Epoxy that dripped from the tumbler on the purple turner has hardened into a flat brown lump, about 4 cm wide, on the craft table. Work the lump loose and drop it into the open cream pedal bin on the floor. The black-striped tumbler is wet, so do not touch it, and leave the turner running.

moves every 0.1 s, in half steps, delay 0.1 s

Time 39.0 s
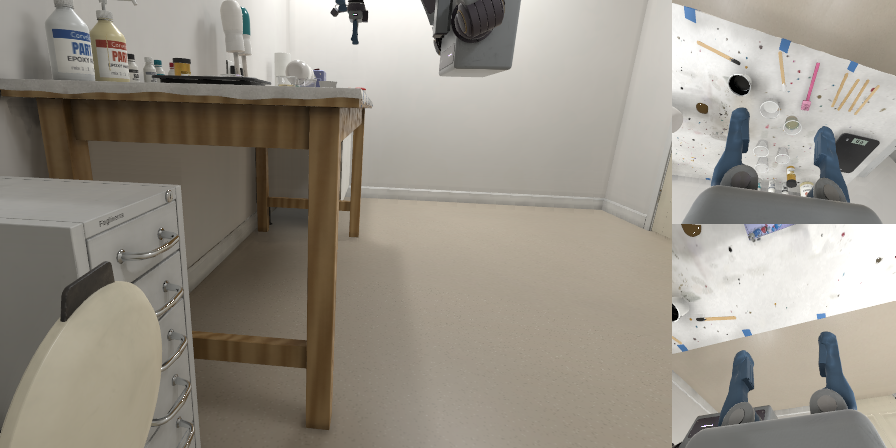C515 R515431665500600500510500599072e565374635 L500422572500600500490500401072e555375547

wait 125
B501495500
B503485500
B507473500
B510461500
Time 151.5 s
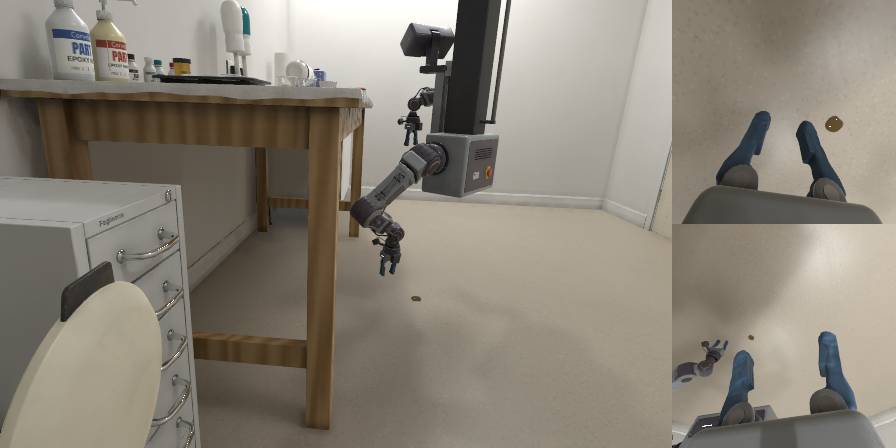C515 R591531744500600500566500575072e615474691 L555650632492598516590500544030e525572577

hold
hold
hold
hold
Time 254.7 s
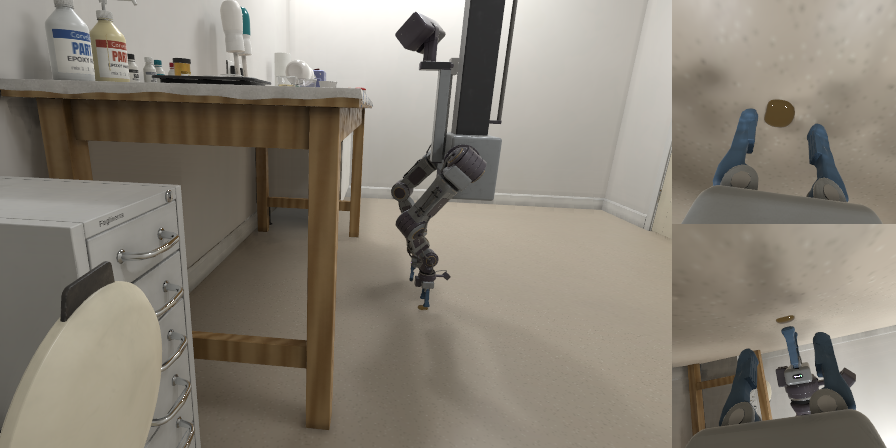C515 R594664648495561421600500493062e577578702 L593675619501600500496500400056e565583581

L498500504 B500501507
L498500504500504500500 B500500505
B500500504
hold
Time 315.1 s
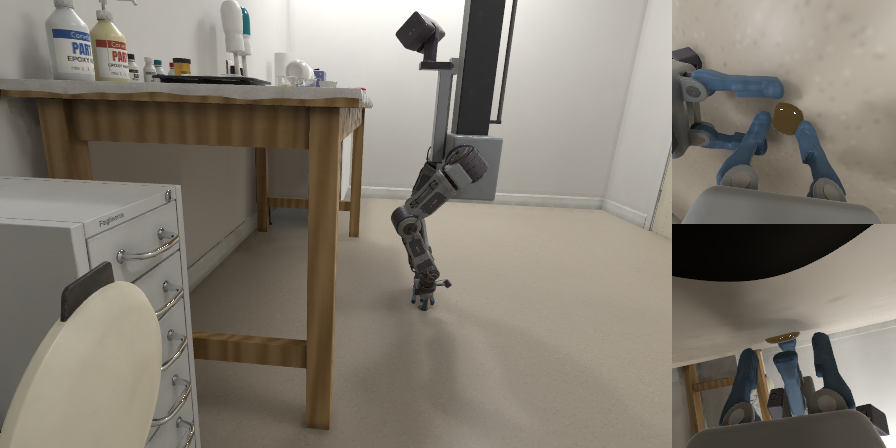C515 R592677622490555417599500488060e590591684 L592678619505593538491538408029e559579575

hold
hold
hold
hold
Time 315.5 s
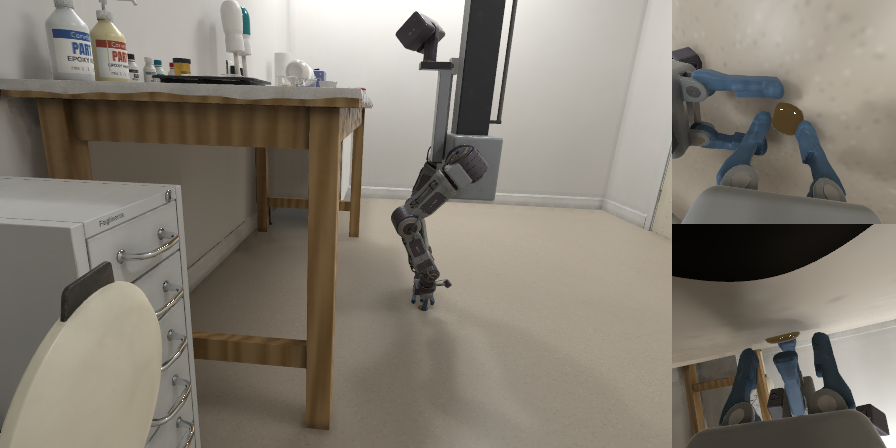C515 R592677622490555417599500488060e590591684 L592678619505593538491538408029e559579575

hold
hold
hold
hold
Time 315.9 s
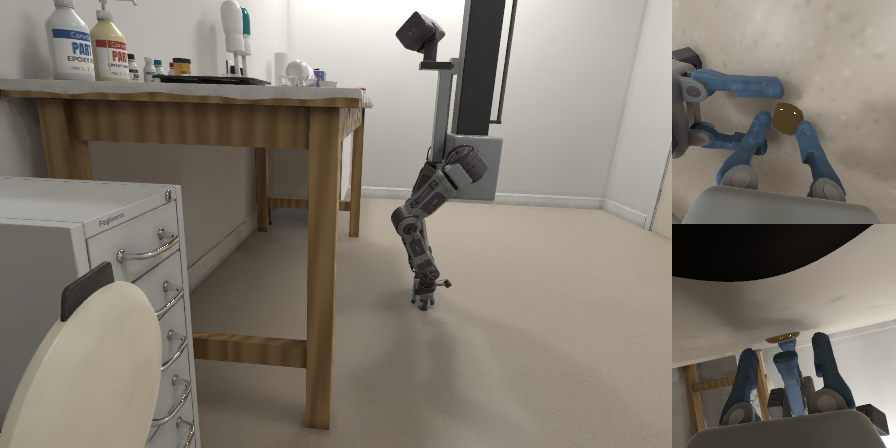C515 R592677622490555417599500488060e590591684 L592678619505593538491538408029e559579575

hold
hold
hold
hold
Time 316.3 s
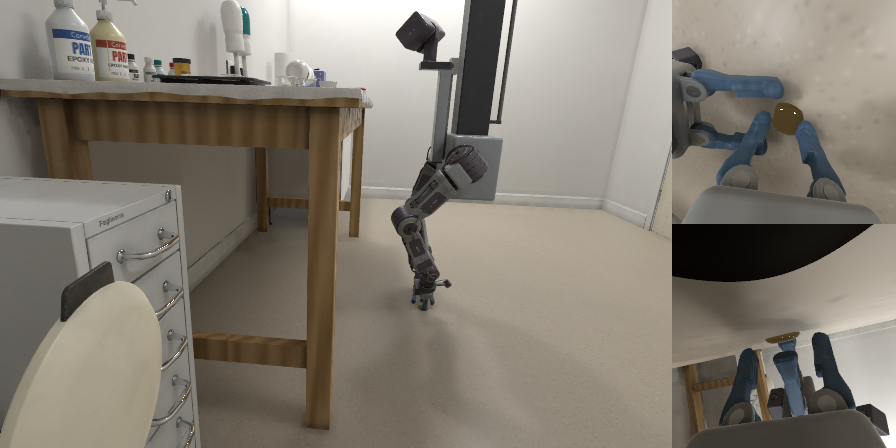C515 R592677622490555417599500488060e590591684 L592678619505593538491538408029e559579575

hold
hold
hold
hold
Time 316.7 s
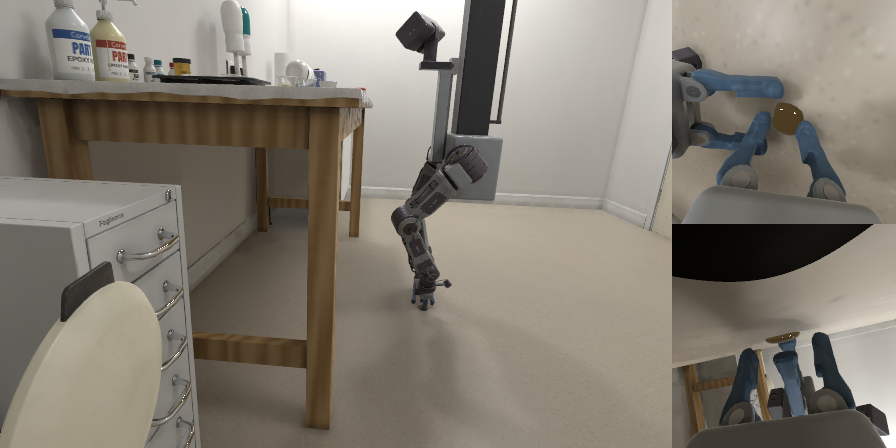C515 R592677622490555417599500488060e590591684 L592678619505593538491538408029e559579575

hold
hold
hold
hold
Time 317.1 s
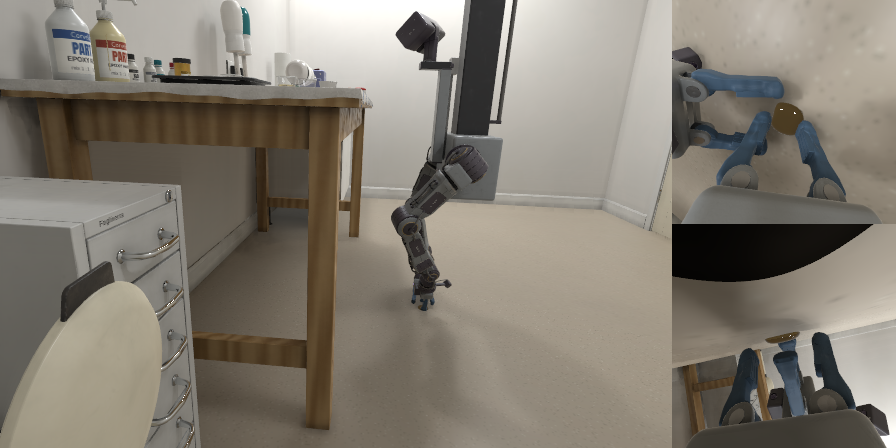C515 R592677622490555417599500488060e590591684 L592678619505593538491538408029e559579575

hold
hold
hold
hold
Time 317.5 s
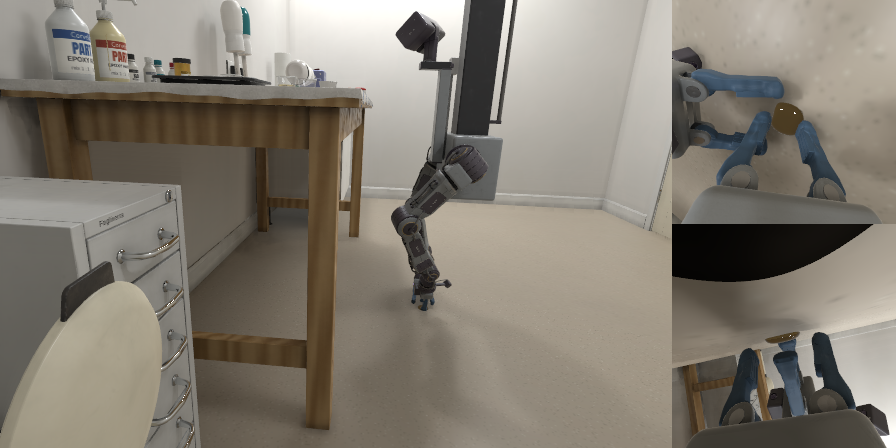C515 R592677622490555417599500488060e590591684 L592678619505593538491538408029e559579575

hold
hold
hold
hold
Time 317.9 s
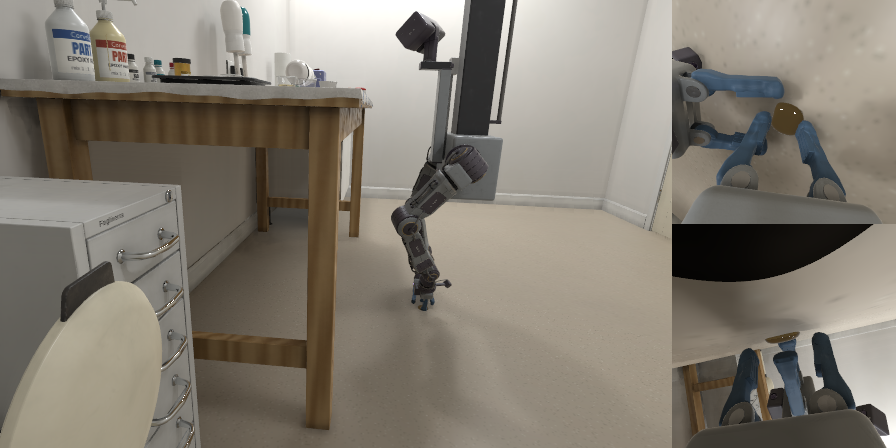C515 R592677622490555417599500488060e590591684 L592678619505593538491538408029e559579575

hold
hold
hold
hold
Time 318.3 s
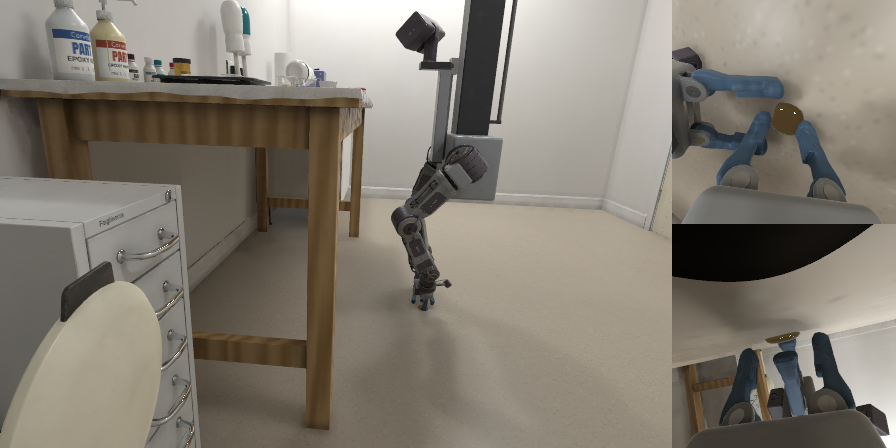C515 R592677622490555417599500488060e590591684 L592678619505593538491538408029e559579575

hold
hold
hold
hold
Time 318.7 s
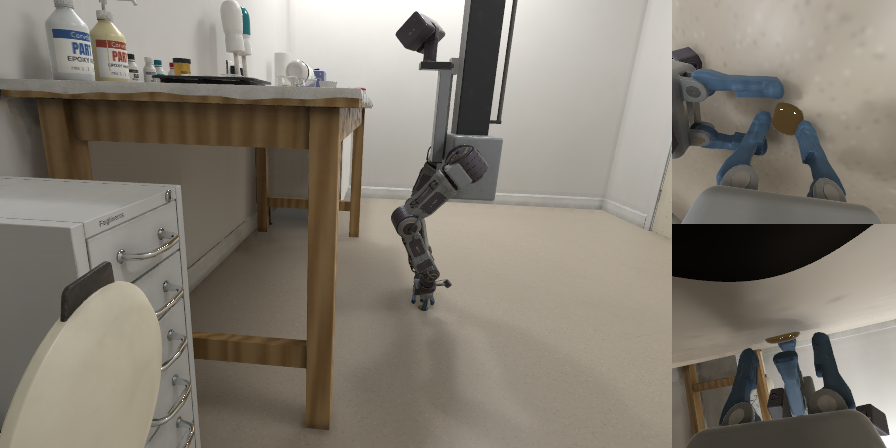C515 R592677622490555417599500488060e590591684 L592678619505593538491538408029e559579575

hold
hold
hold
hold
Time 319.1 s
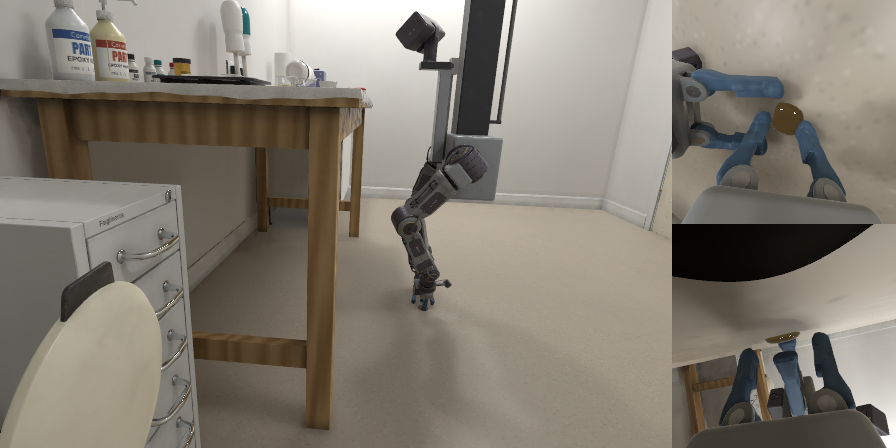C515 R592677622490555417599500488060e590591684 L592678619505593538491538408029e559579575

hold
hold
hold
hold
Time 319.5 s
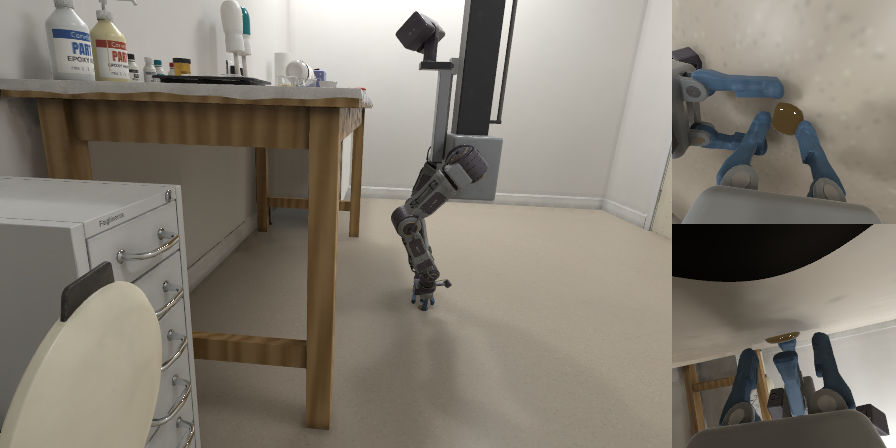C515 R592677622490555417599500488060e590591684 L592678619505593538491538408029e559579575

hold
hold
hold
hold
